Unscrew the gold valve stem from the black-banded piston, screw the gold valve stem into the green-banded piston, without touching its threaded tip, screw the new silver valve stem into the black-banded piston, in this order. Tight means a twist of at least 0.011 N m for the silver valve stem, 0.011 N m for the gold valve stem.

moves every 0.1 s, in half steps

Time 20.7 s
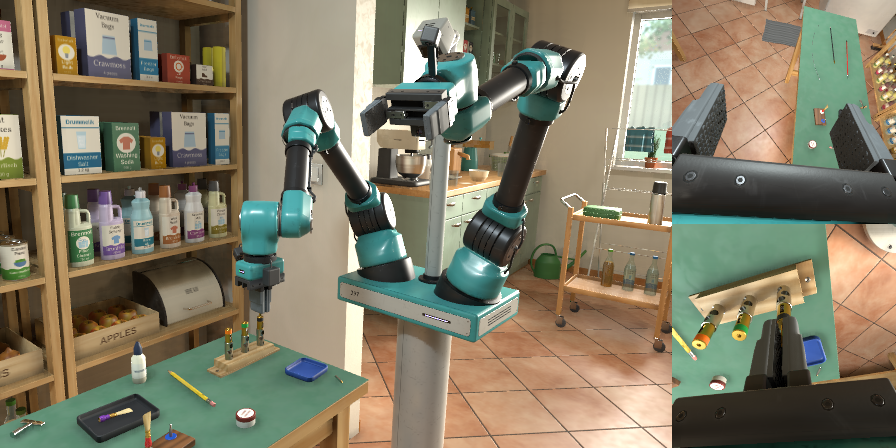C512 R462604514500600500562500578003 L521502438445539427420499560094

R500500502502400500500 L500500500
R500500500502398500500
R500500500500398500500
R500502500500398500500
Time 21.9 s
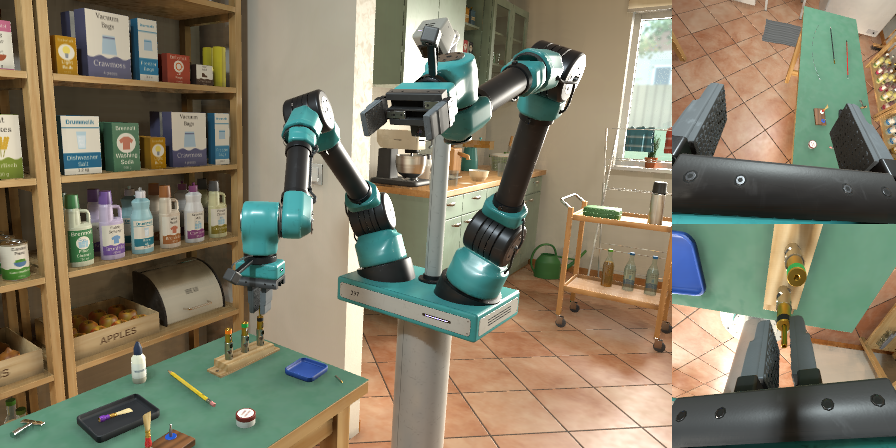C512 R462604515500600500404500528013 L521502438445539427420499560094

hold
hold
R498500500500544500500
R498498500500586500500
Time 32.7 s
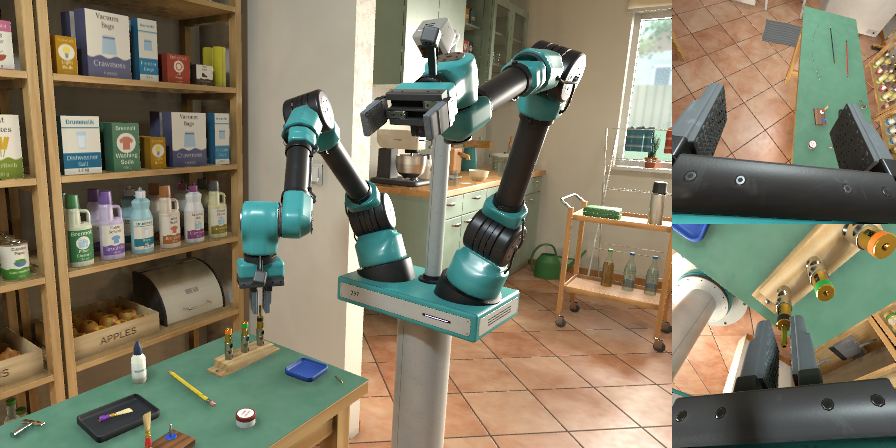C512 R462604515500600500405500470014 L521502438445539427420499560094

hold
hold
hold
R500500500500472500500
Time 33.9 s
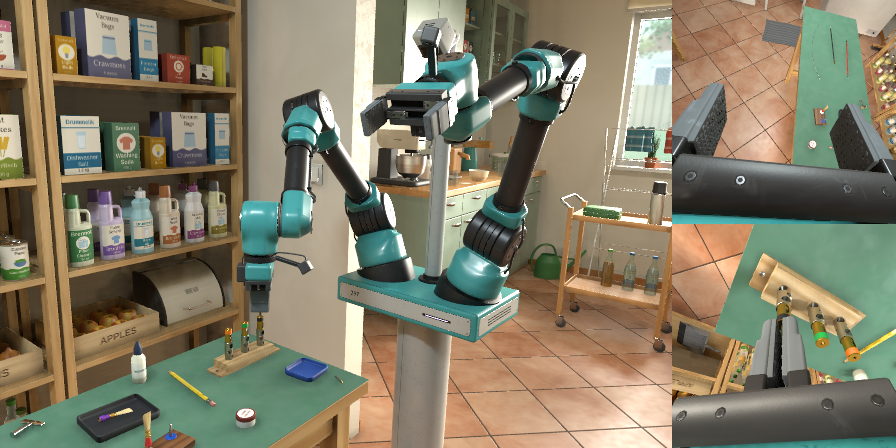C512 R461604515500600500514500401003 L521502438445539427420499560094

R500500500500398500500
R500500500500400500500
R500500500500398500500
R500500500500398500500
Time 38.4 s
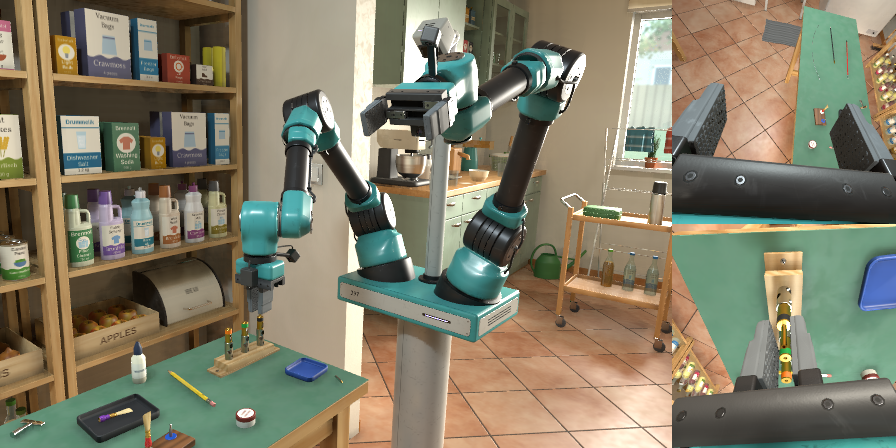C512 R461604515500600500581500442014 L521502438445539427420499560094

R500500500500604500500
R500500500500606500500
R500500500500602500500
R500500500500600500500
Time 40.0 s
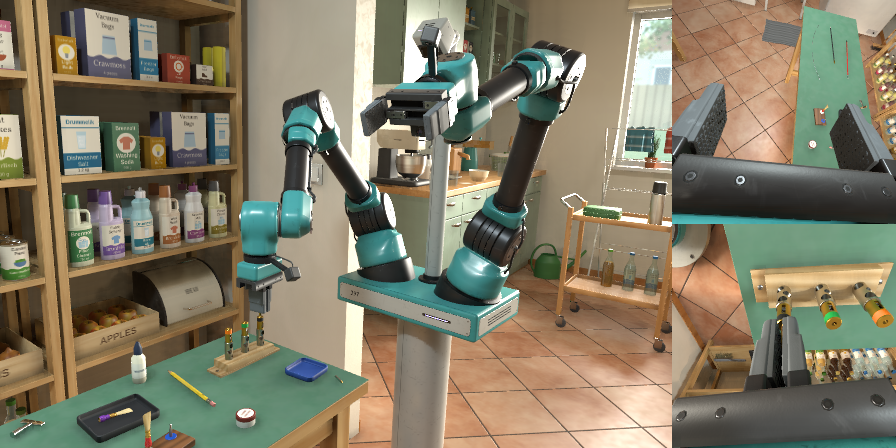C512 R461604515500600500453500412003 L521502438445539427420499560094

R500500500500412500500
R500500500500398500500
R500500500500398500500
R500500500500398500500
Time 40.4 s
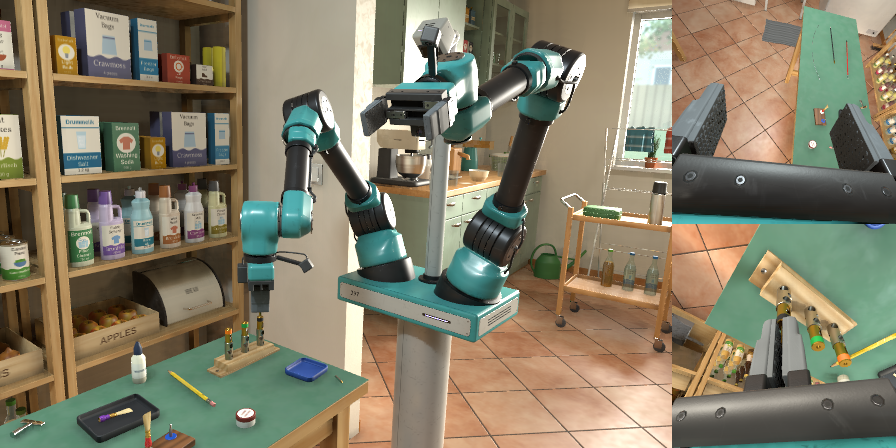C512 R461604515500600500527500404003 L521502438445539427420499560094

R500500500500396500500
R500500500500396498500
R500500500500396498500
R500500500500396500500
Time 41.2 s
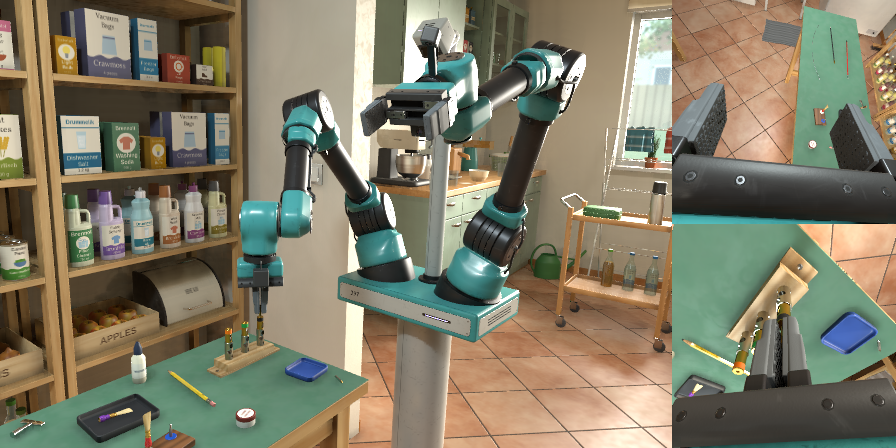C512 R461604514500600500596500528003 L521502438445539427420499560094

R500500500500396500500
R500500500500398500500
R500500500500396500500
R500500500500396500500
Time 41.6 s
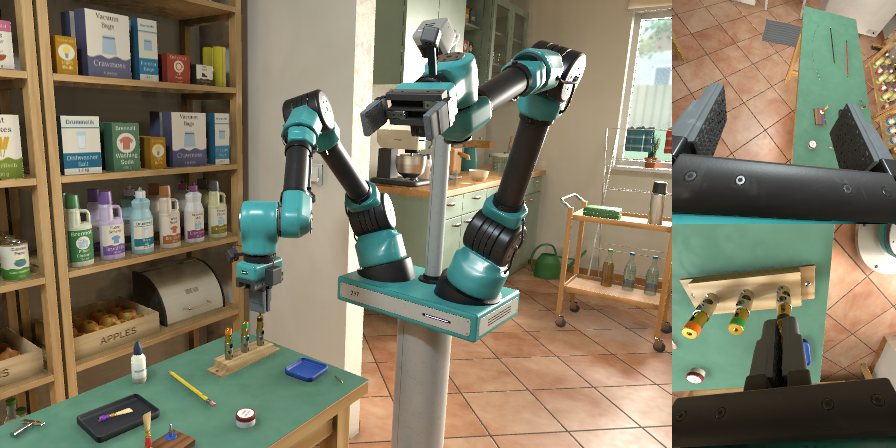C512 R462604514501600500547500588003 L521502438445539427420499560094

R500500500500398500500
R500498500500398502500
R500498500500396500500
R500500500500398500500
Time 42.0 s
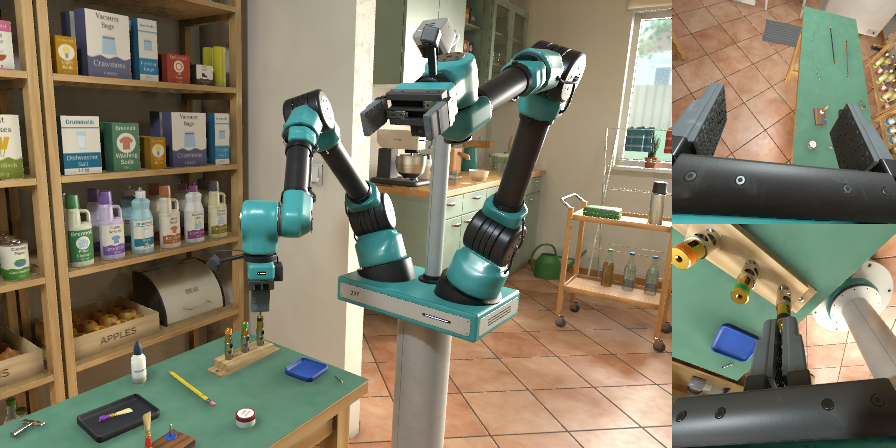C512 R461603514500600500471500596003 L521502438445539427420499560094

R500500500500394500500
R500500500500398500500
R500500500500396500500
R500500500500398500500
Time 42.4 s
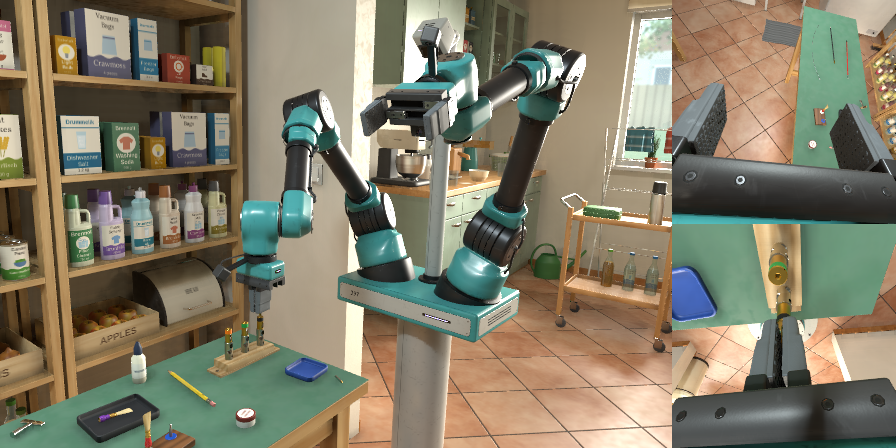C512 R462604515500600500412500547003 L521502438445539427420499560094

R500496500500432500500
R500494500500474500500
hold
R500498500
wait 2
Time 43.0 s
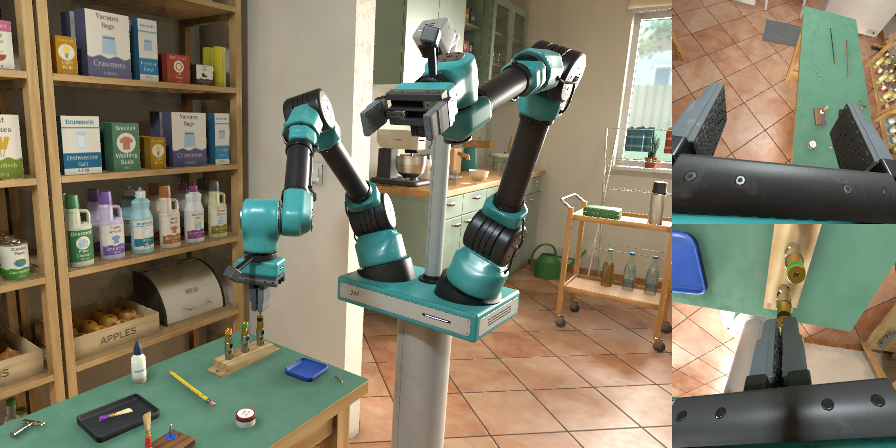C512 R462603515500600500404500528003 L521502438445539427420499560094

R493490491500502500500
R486482482500504500500
R479488471500508500500
R474498465500510500500
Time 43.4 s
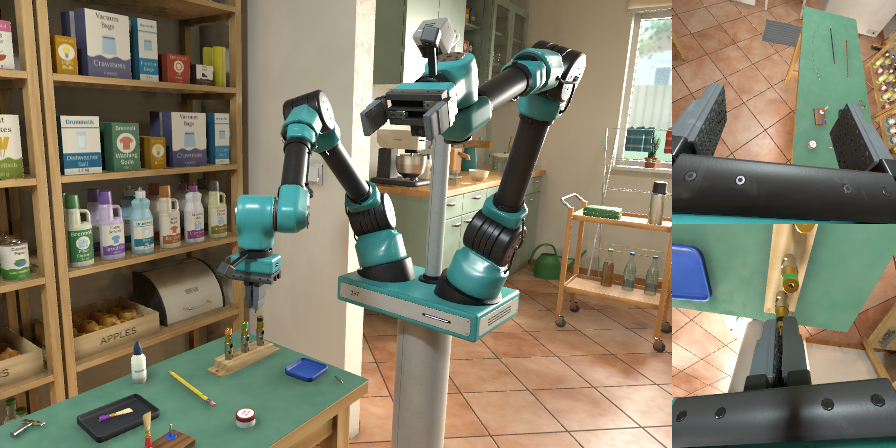C512 R459600511500600500405500531003 L521502438445539426420499560094

R475508469500508500500
R482514478500506500500
hold
R498504498
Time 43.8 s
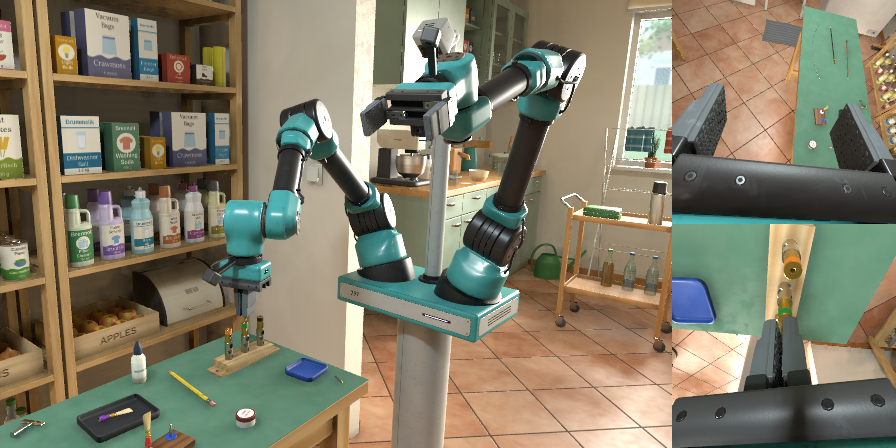C512 R455602506500600500406500535003 L521502438445539427420499560094

hold
hold
R498504500
R496506498
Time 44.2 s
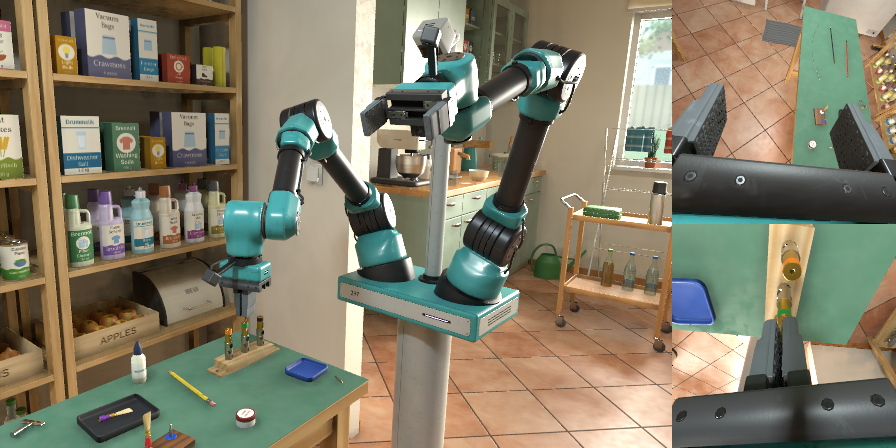C512 R455603506500600500406500535003 L521502438445539427420499560094

R498508498
R500508500
R500506500
hold
hold
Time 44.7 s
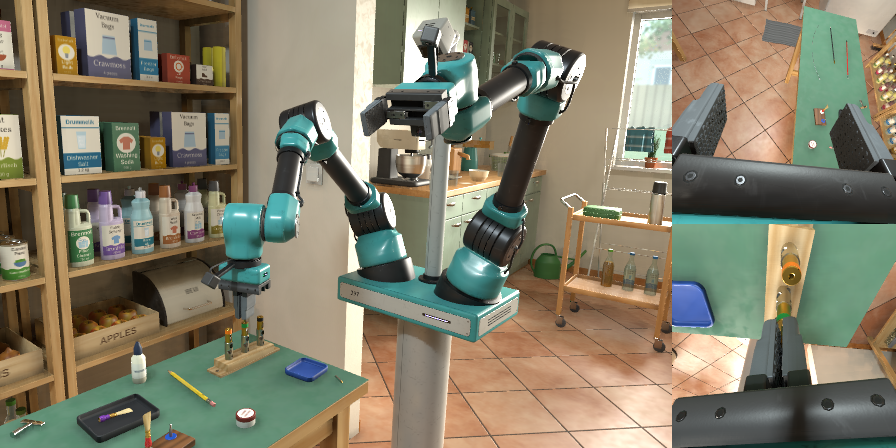C512 R455604506500600500406500535003 L521502438445539427420499560094

R500502500500544500500
R500502500500586500500
R500502500500600500500
R500502500500604500500
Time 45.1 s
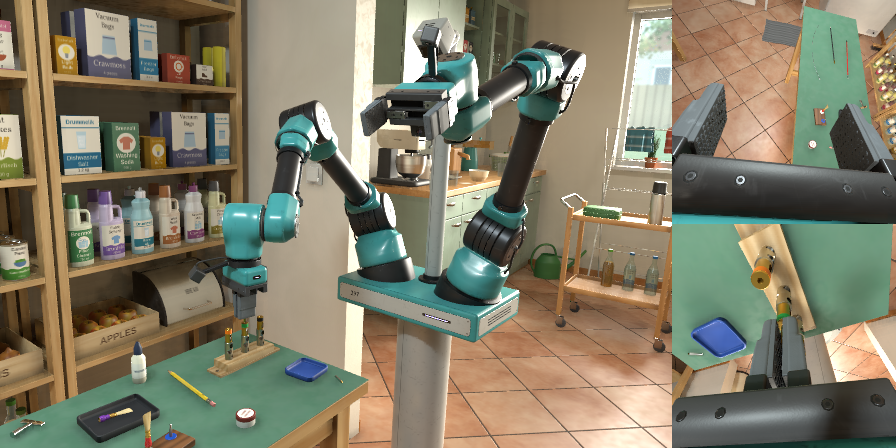C512 R455604506500600500443500582003 L521502438445539427420499560094

R500502500500602500500
R500502500500602502500
R500502500500602502500
R500502500500602500500
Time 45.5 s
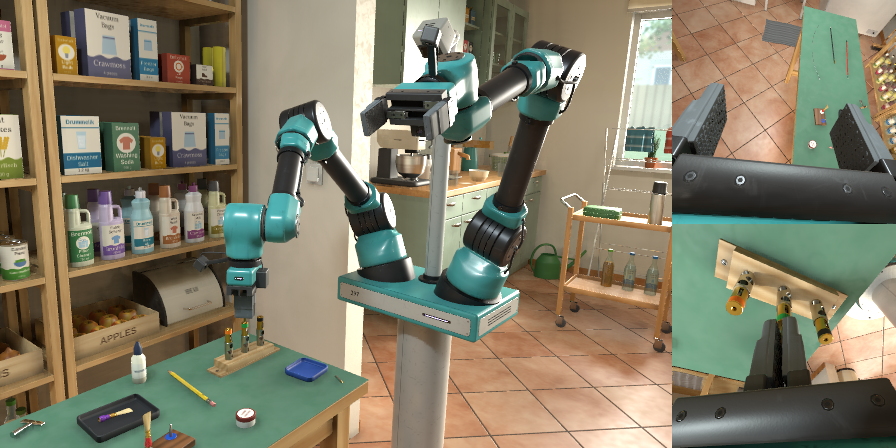C512 R455604506500600500518500598003 L521502438445539427420499560094

R500502500500602500500
R500502500500602500500
R500502500500602500500
R500502500500600500500
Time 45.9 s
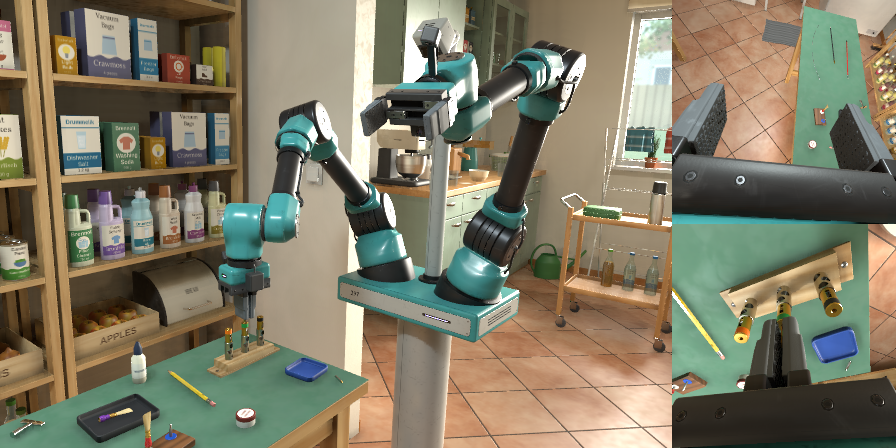C512 R455604506500600500581500558003 L521502438445539427420499560094

R500502500500604500500
R500502500500604500500
R500502500500602500500
R500502500500602500500
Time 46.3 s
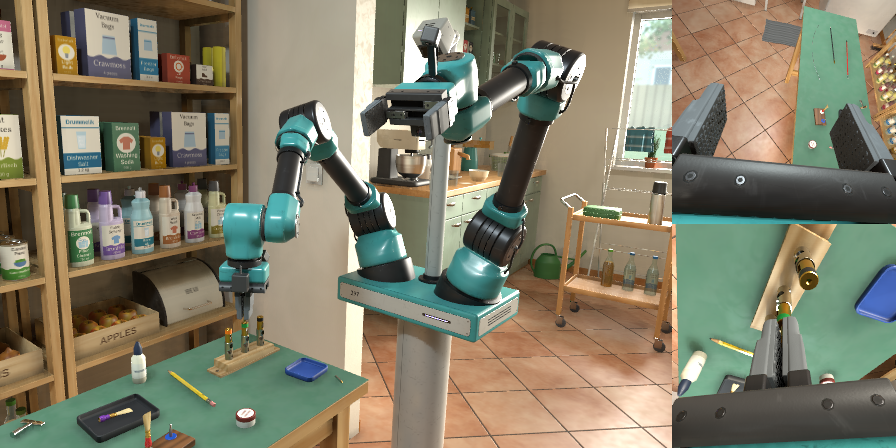C512 R454604506500600500599500484003 L521502438445539427420499560094

R500502500500600500500
R500502500500602500500
R500502500500602500500
R500502500500600500500
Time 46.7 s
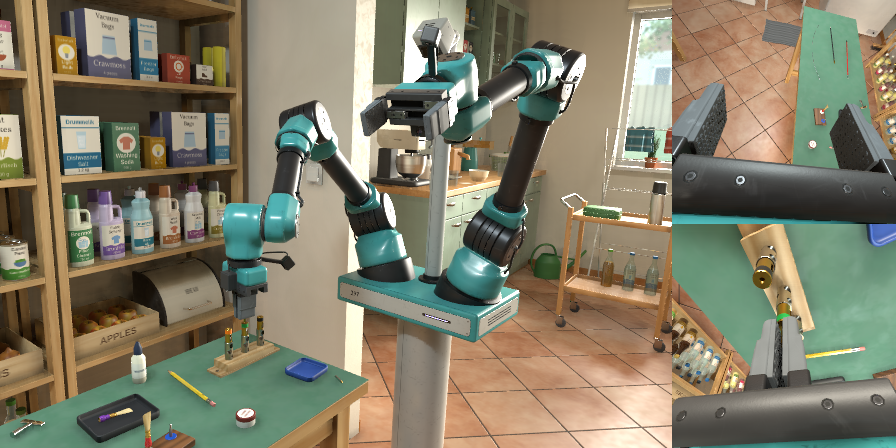C512 R454604506500600500566500425003 L521502438445539427420499560094

R500502500500600500500
R500502500500602500500
R500502500500602500500
R500502500500602500500
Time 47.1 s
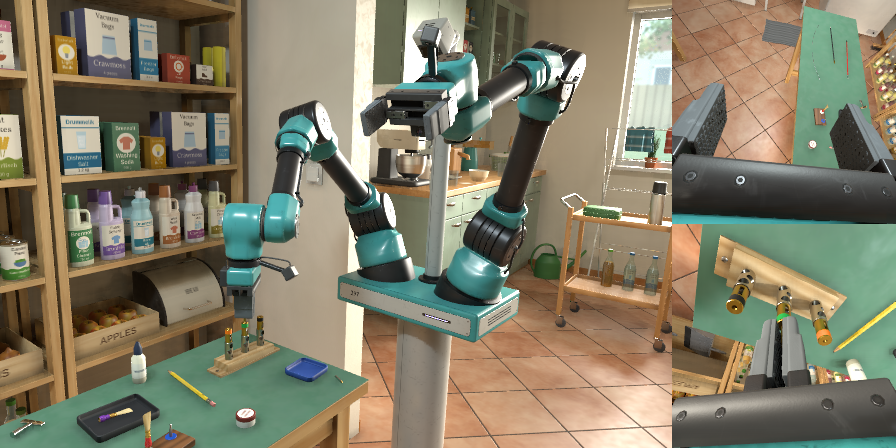C512 R454604506500600500486500401003 L521502438445539427420499560094

R500502500498600500500
R500502500498602500500
R500502500500604500500
R500502500500602500500
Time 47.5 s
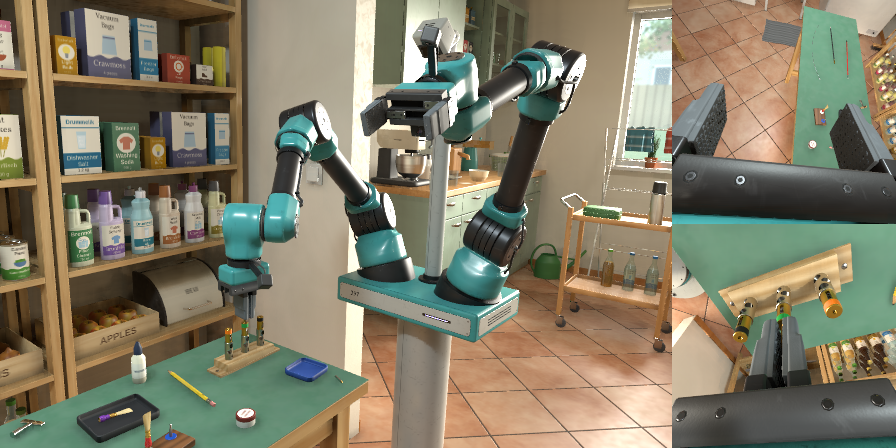C512 R454604506500600500427500432003 L521502438445539427420499560094

R500502500500600500510
R500502500500574500500
R500500500500534500500
hold
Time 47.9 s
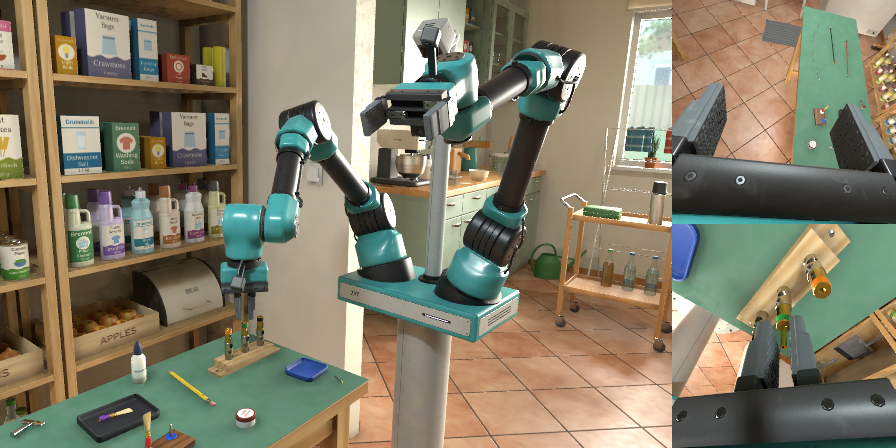C512 R454604506500600500402500479013 L521502438445539427420499560094

hold
hold
R500500500500458500500
R500500500500414500500
R500500500500398500500
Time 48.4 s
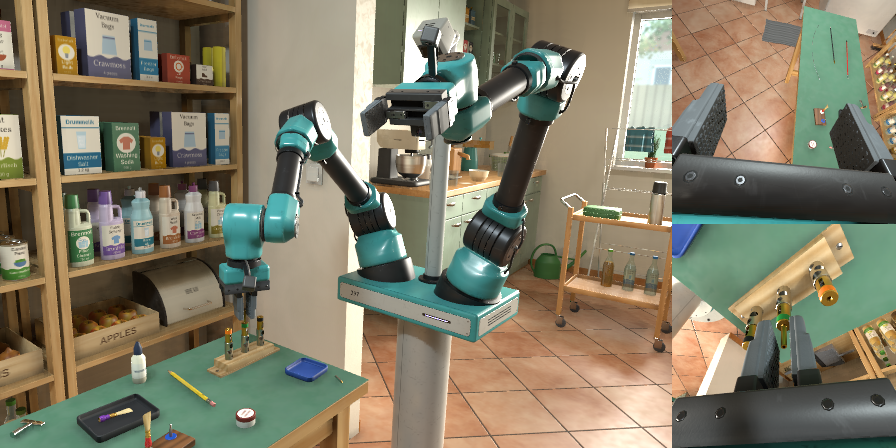C512 R454604506500600500414500449013 L521502438445539427420499560094

R500500500500396500500
R500500500500400500500
R500500500500398500500
R500500500500398500500
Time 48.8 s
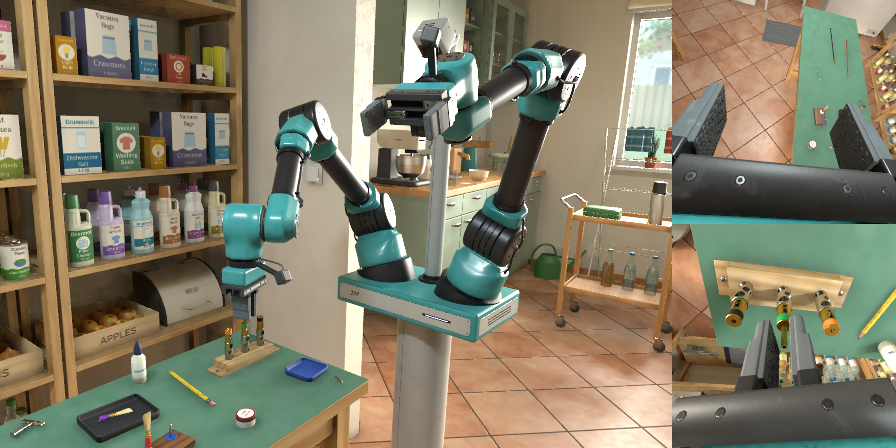C512 R454604506500600500474500403013 L521502438445539427420499560094

R500500500500396500500
R500500500500398500500
R500500500500400500500
R500500500500398500500
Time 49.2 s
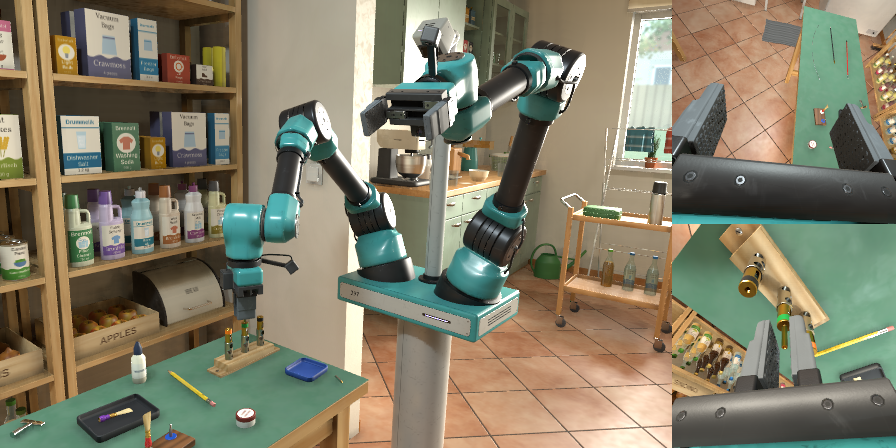C512 R454604506500600500550500413013 L521502438445539427420499560094

R502500500500398500500
R502500500500400500500
R500500500502400500500
R500500500502398500500
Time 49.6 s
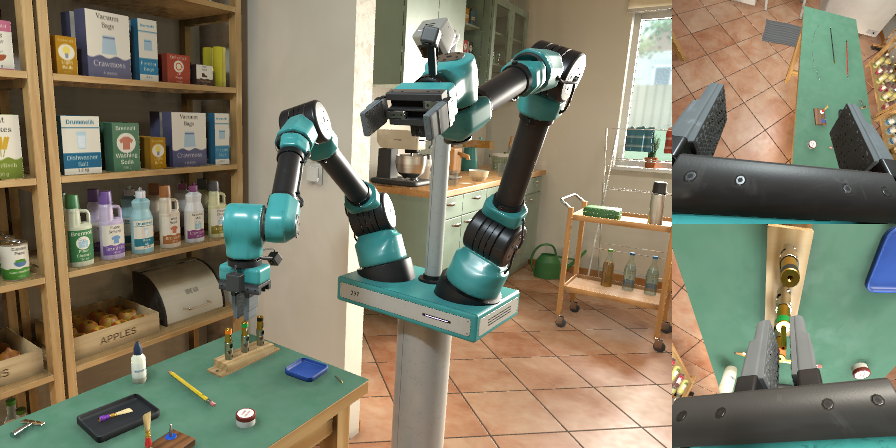C512 R455604506500600500596500472013 L521502438445539427420499560094

R500500500500398500500
R500498500500398500500
R500500500500400500500
R500500500500396500500
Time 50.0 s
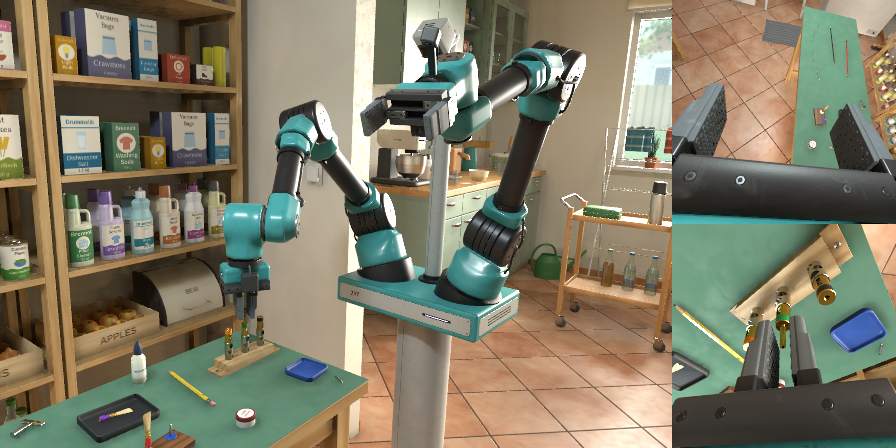C512 R455604506500600500592500539013 L521502438445539427420499560094

R500500500500398500500
R500500500500398500500
R500500500500400500500
R500500500500398500500
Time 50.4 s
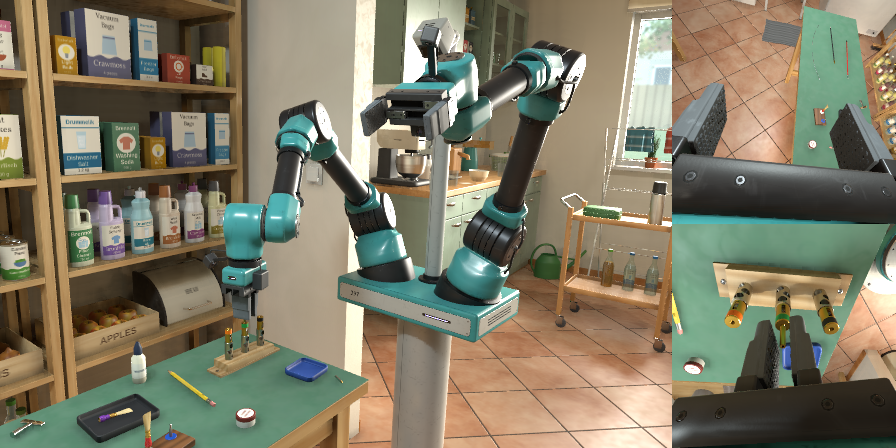C512 R455604506500600500530500595013 L521502438445539427420499560094

R500500500500396500500
R500500500500398500500
R500500500500400500500
R500498500500396500500
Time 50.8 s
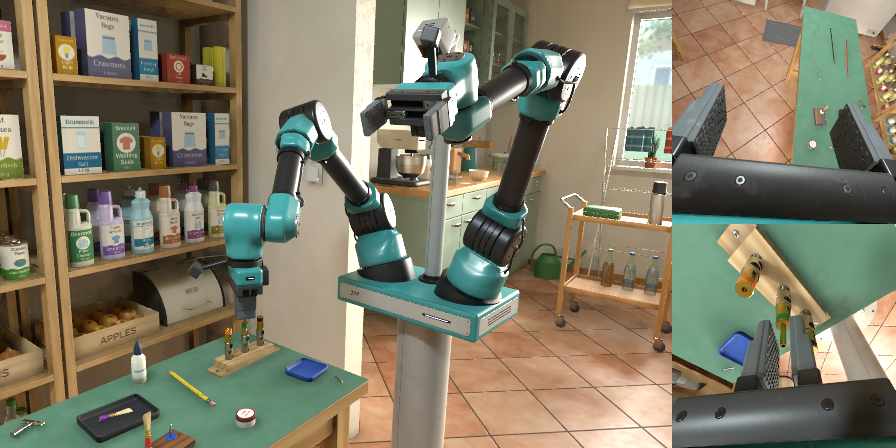C512 R455604506500600500455500589013 L521502438445539427420499560094

R500498500500396500500
R500500500500400500500
R500500500500428500500
R500500502500466500500
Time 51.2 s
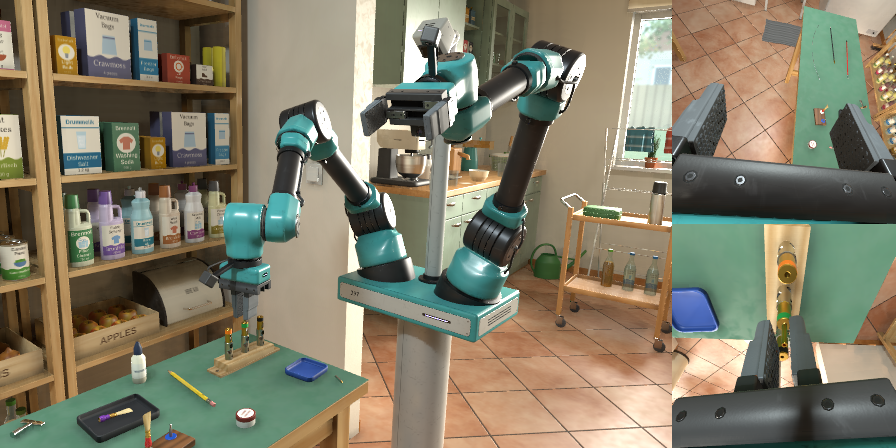C512 R455603506500600500408500538013 L521502438445539427420499560094

hold
R500500500500500500486
hold
hold
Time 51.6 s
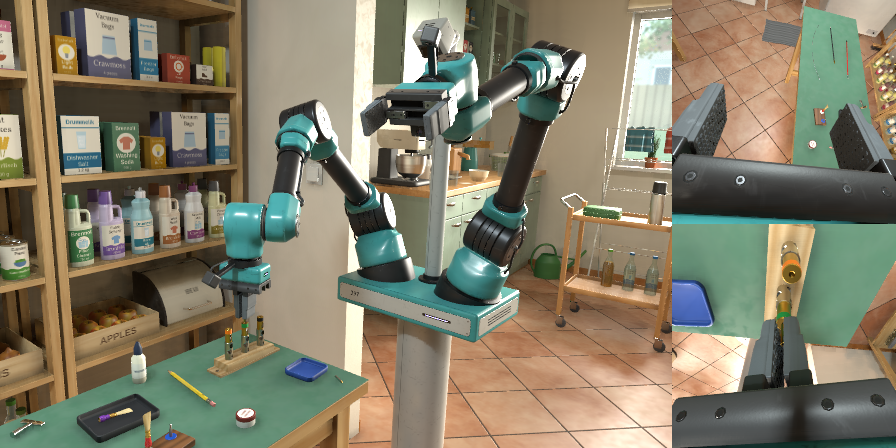C512 R455603506500600500406500535004 L521502438445539427420499560094

hold
hold
R500500500500528500500
R500500500500570500500
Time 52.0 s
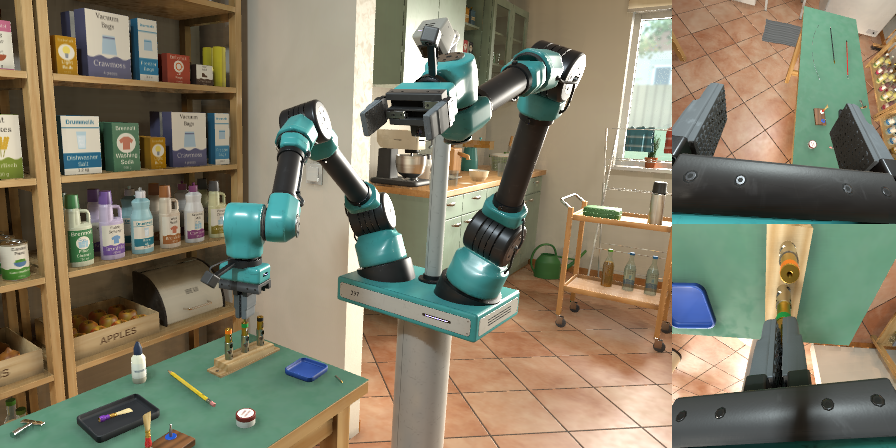C512 R455603506500600500410500543003 L521502438445539427420499560094

R500500500500594500500
R500500500500600500500
R500500500500602500500
R500500500500600500500
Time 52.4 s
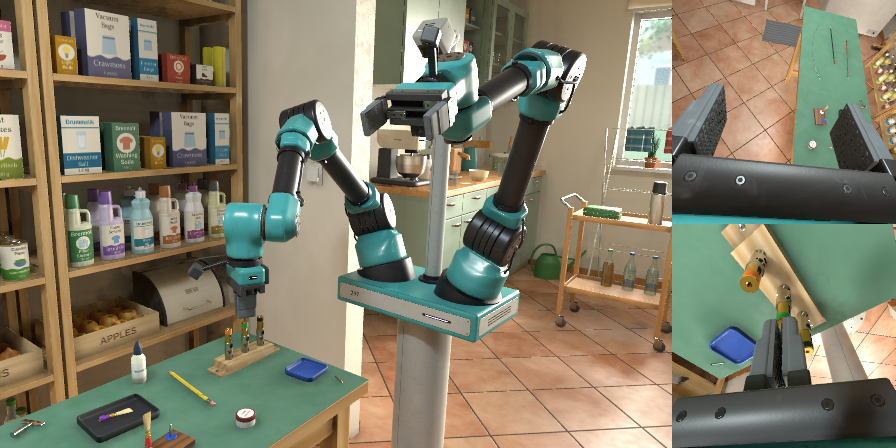C512 R455603506500600500453500589003 L521502438445539427420499560094

R500500500502602500500
R500500502502602500500
R500500502500602500500
R500500502500600500500
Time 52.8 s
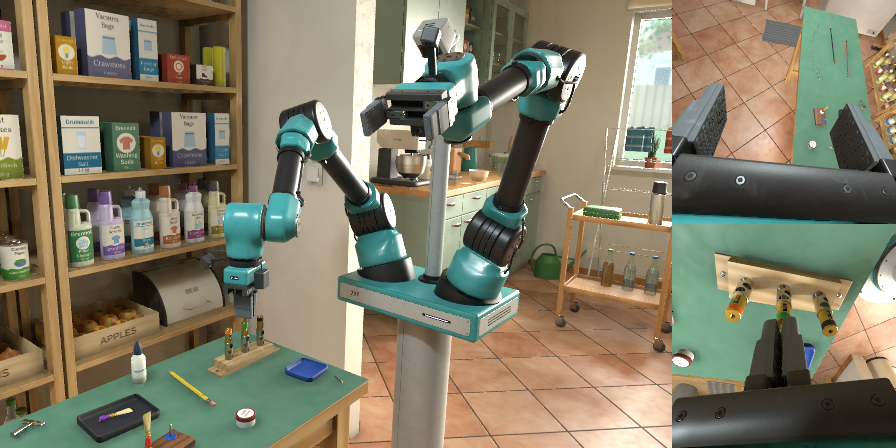C512 R455603506500600499538501593003 L521502438445539427420499560094

R500500504502602500500
R500500504502604500500
R500500504502602498500
R500500504502602498500
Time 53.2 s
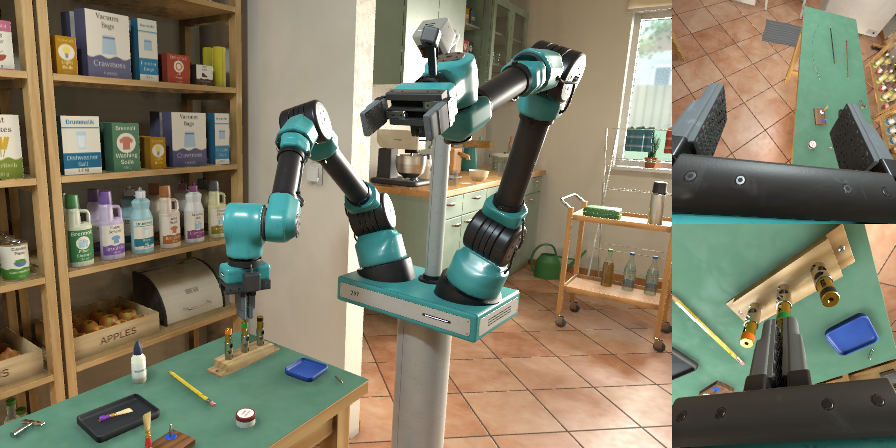C512 R455603505500600499592500540003 L521502438445539427420499560094

R502500504502604500500
R502500504502602500500
R502500504502600498500
R502500504502600498500
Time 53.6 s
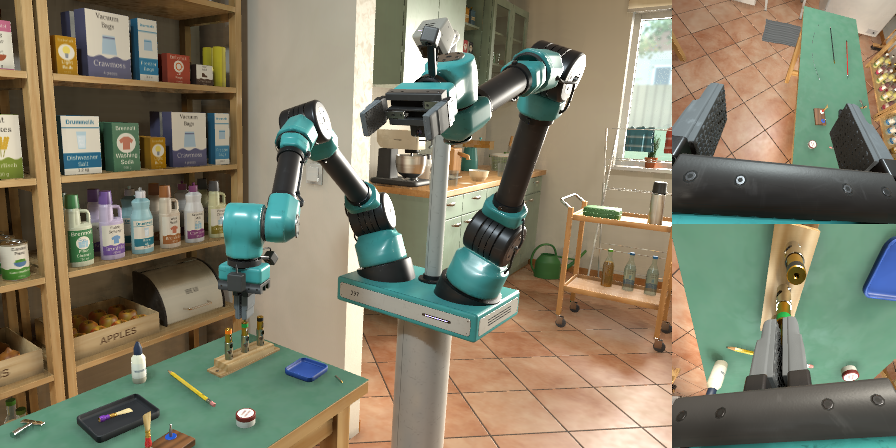C512 R454603505500600499593500464003 L521502438445539427420499560094

R504500504502602498500
R504500504502602498500
R504500504500600498500
R504500504500602498500
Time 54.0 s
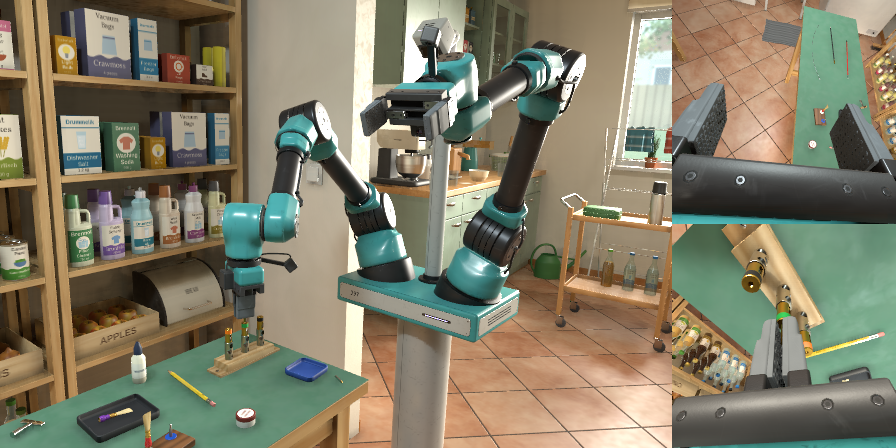C512 R454604506500600499541499409003 L521502438445539427420499560094

R504500502502600498500
R504500502502602498500
R504500502500604500500
R504500502500602500500
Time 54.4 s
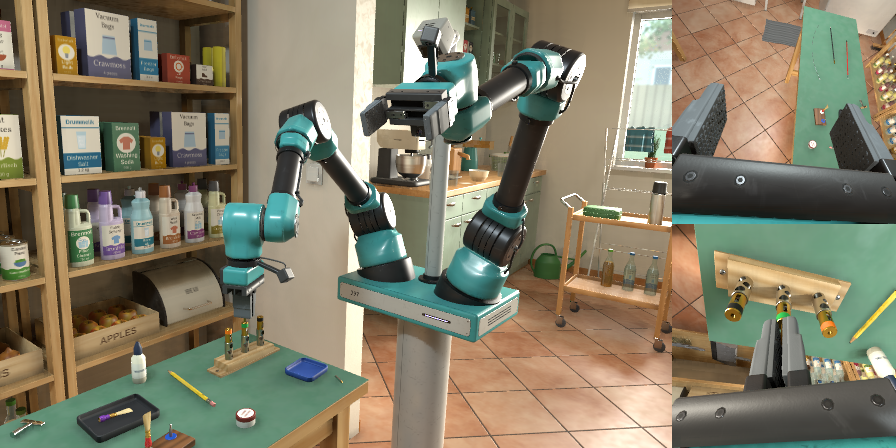C512 R454604506500600499465499406003 L521502438445539427420499560094

R504500500502600498500
R504500500500602498500
R504500500500602500500
R502500500500590500510
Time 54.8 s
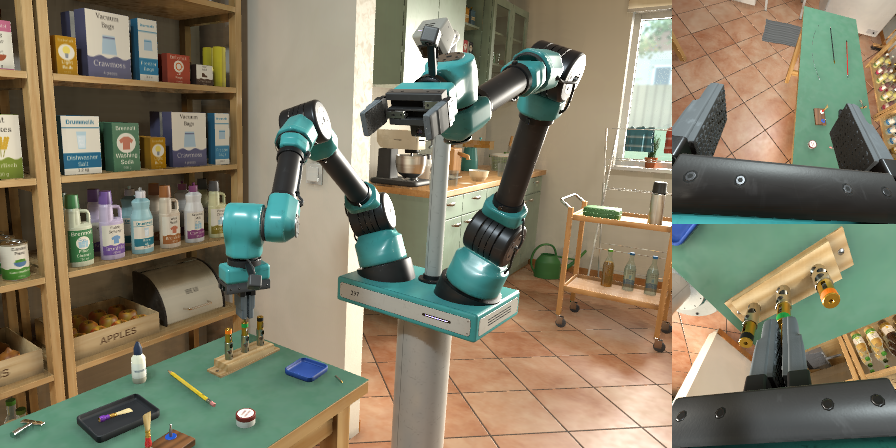C512 R454604506500600500409500458003 L521502438445539427420499560094

R502500500500548500500
R502500500500516500500
hold
hold
hold
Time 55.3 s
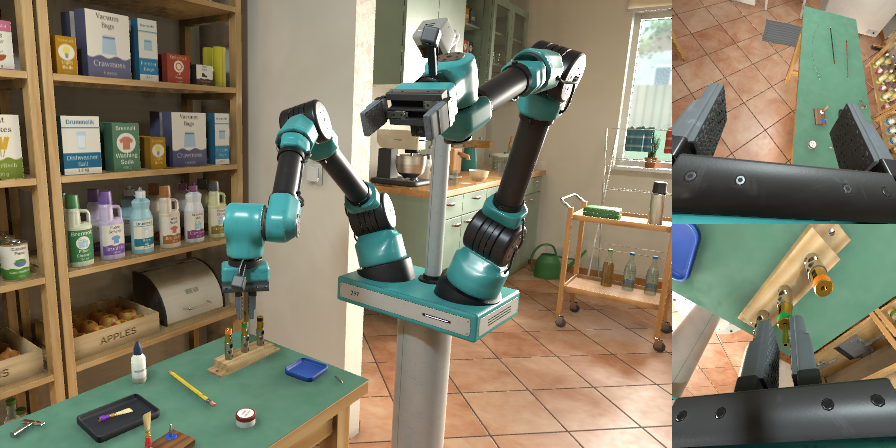C512 R455604506500600500402500479013 L521502438445539427420499560094

R500500500500456500500
R500500500500412500500
R500500500500398500500
R500500500500400500500
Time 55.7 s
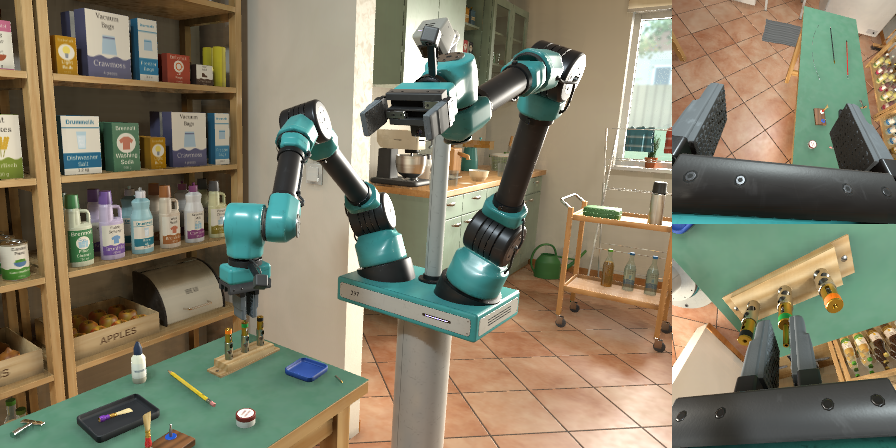C512 R455604506500600500425499434013 L521502438445539427420499560094

R500500500500398500500
R500500500502396500500
R498500500502398500500
R500500500500398498500
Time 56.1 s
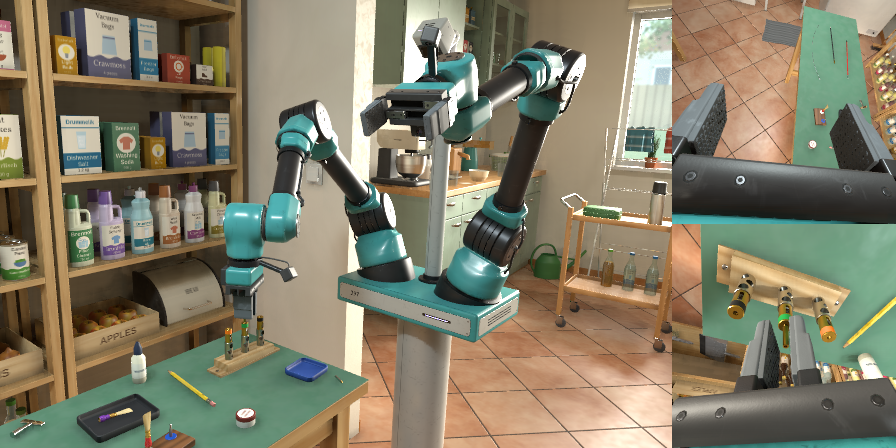C512 R455604506500600500493500400013 L521502438445539427420499560094

R500500500500398498500
R500500498500396500500
R500500498500398500500
R500500500500400500500
